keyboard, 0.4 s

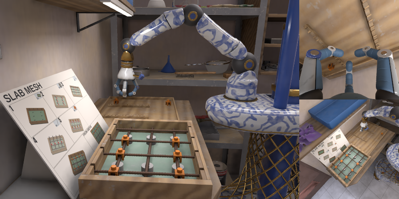R -119 299 1159, -6 100 2, -88 -4 -48, 30, tips 0 -23 132, 20 12 132, -20 11 132. Base. Camera 390, 0 26 97, 100 -1 0

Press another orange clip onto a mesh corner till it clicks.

> a46 f4 w99 j1
